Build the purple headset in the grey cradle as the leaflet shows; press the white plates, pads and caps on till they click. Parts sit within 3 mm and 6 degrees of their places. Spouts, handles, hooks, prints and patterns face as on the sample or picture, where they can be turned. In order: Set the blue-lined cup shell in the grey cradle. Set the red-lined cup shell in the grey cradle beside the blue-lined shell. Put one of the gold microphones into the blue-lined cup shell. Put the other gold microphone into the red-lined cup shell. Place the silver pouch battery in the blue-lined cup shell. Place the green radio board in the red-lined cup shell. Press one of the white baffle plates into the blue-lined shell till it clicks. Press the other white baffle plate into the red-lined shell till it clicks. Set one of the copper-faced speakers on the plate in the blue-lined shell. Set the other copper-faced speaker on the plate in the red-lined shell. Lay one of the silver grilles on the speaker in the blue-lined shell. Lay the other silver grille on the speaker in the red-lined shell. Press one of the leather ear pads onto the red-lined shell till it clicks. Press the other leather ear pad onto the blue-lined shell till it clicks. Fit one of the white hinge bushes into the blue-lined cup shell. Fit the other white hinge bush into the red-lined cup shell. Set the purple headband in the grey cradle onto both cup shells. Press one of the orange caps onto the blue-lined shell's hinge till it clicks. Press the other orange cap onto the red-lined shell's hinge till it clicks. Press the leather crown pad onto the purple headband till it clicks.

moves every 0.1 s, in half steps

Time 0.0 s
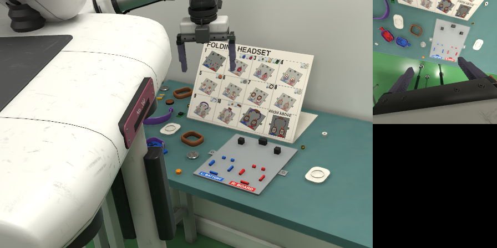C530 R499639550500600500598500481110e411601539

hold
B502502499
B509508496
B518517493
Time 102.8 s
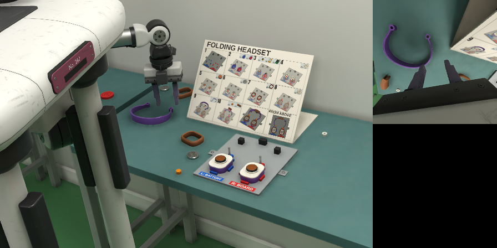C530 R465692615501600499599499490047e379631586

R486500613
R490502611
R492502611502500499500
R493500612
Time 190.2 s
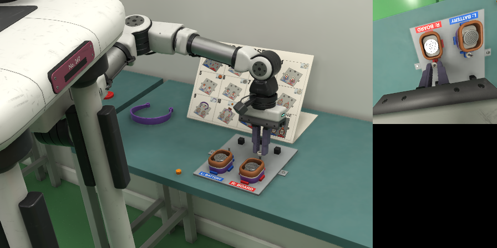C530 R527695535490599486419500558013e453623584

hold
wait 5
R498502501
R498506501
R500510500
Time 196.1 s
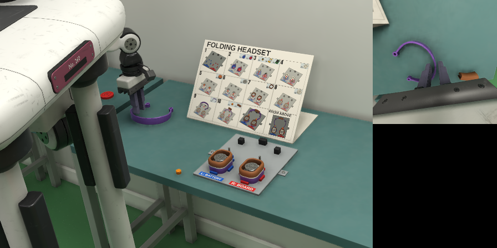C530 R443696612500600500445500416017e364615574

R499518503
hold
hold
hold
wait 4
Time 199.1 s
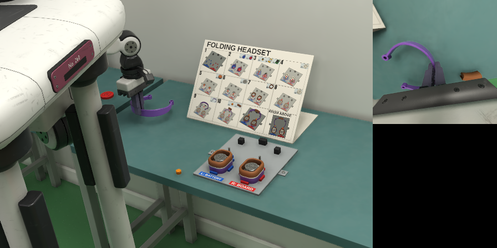C530 R443696612500600501436501423004e363616574

R521450455500558500500
R529470443500562500500
R539488440498564501500
R551500444498564501500
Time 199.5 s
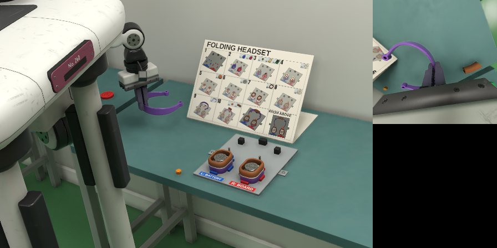C530 R449689601500600501410500457004e364613573

R558502451500562500500
R563500458500562500500e543516533
R566500461500562500500
R568500465499562498500
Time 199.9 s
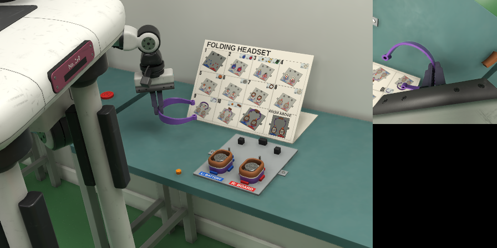C530 R461689592500600500400500501004e373616580

R571500468499562498500
R570500470500562500500
R571500472500564500500
R571500472499564498500
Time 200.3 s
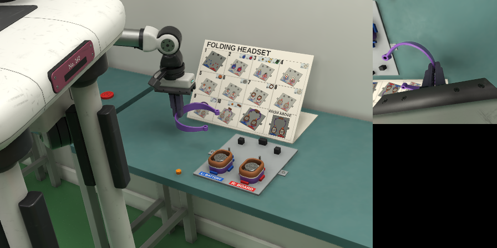C530 R476689585500600500411500545004e386618586

R573500471499562498500
R573500471500562500500
R571500472500562500500
R571498472500562500500
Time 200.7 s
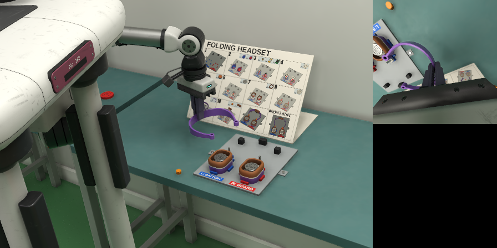C530 R491689579500600500440500580004e402621591

R571498474501562497500
R571500474501564497500
R571500472499564498500
R571500472500562500500
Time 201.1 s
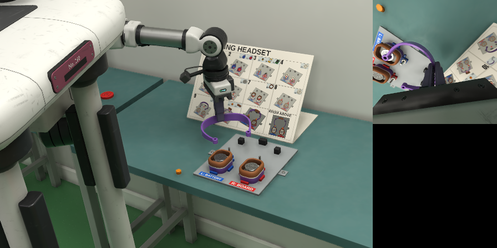C530 R504689574501600500475500597004e417623592

R571502472500562500500
R571504472500564500500
R571504472500562500500
R567506474500560500500
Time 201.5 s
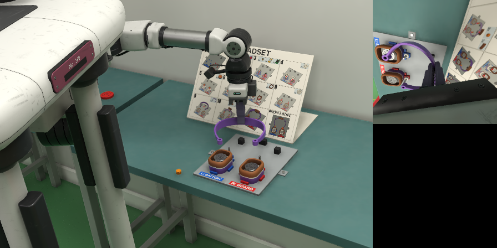C530 R521689568500600500526500597004e433626591

R561510476499556498500
R548514481499546498500
R535516486500532500500
R519514493500518500500
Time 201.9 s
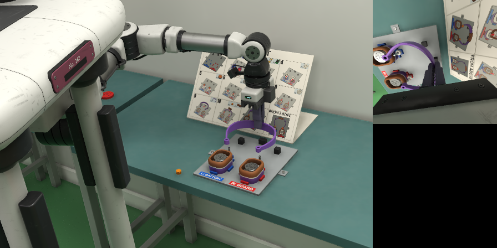C530 R530692564500600499554500584004e444629588

R507510497
R502504499
hold
hold
R500500500
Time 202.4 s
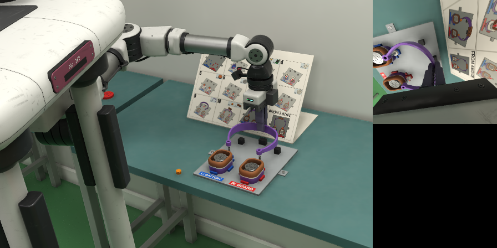C530 R532693563500600499558500581004e445630588

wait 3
R500502500
R501504497
R501508497
R501510497
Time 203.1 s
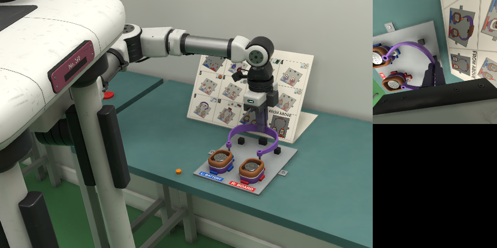C530 R532695563500600499558500581004e445630588

R500510500
R500510500
R500512500
R500512500
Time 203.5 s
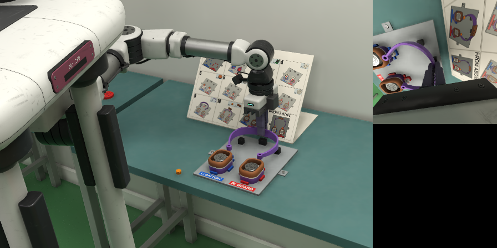C530 R532697563500600499558500581004e445631588

R500512500
R500512500
R500512500
R500510500
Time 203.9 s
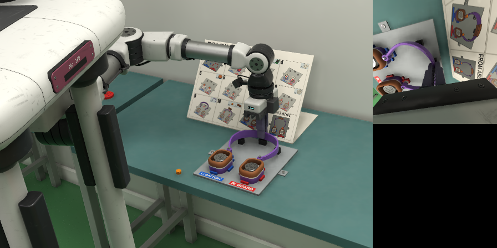C530 R533699563500600499558500581004e446632588

R500506500
hold
hold
R500500500
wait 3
R500500500500500500510
R500500500500500500508
hold
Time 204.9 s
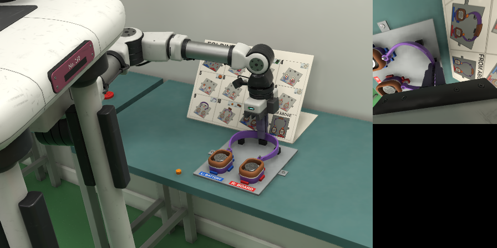C530 R533699563500600499558500581005e446633588

hold
hold
hold
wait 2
R498486501
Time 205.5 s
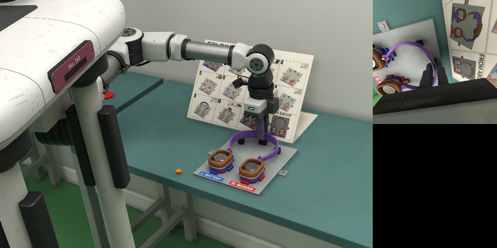C530 R533699563500600499558500581012e446633588

R497470503500496500500
R487458510500486500500
R472458517500474500514
R455470528500458500500
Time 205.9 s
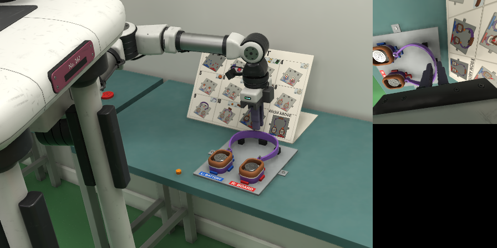C530 R529691565501600500547500588012e442628589

R444484537500446500500
R439494541501440502500
R440498539501438502500
R440500539500438500500
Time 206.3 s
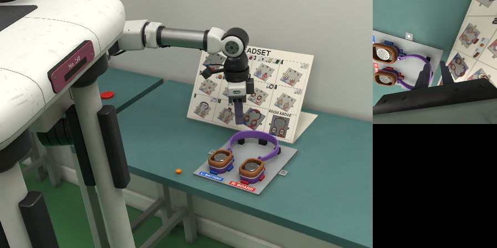C530 R516690573500600500506500600026e429625591

R439500541500440500500
R437498542500440500500
R438500539500440500500
R440500539500438500500
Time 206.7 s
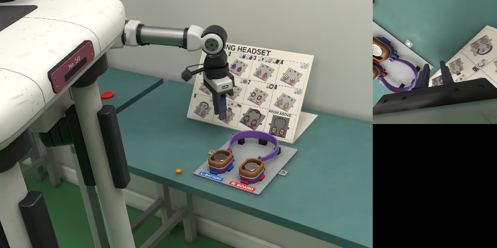C530 R503690582501600500463500593026e415623592

R440500539500438500500
R438500539501438502500
R438500539499440503500
R439500541498440501500
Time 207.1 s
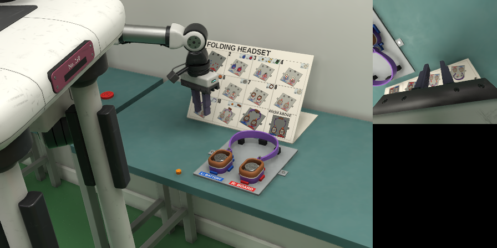C530 R492690589500600500430500572026e402620591

R439500541500440500500
R438500539500438500500
R440500539500440500500e447494484
R444500537500444500500e451496485
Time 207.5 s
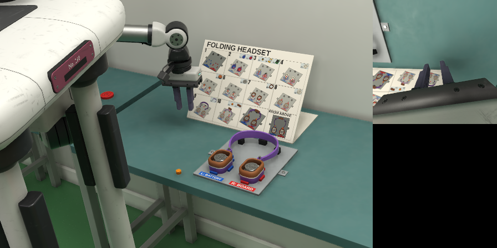C530 R479690598501600500406501535026e390618588

R449500533501450502500e460496486
R460500524501460502500
R472500517500472500500
R487500510
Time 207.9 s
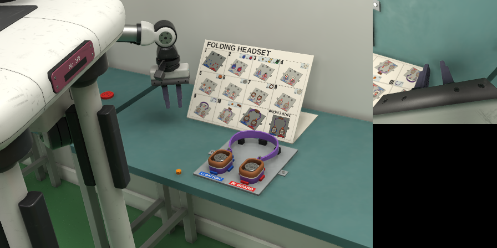C530 R471690603500600500400500506026e383618585

R497500503500496500500
hold
hold
hold
B502505500
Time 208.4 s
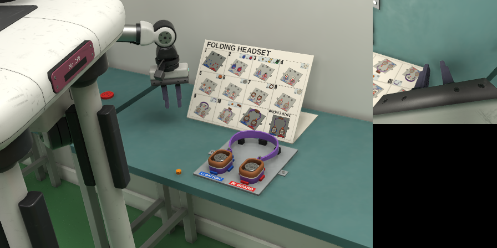C530 R470690603500600500400500504026e383618585

R500500500 B505513500
B508522500
B510530500
B512535500
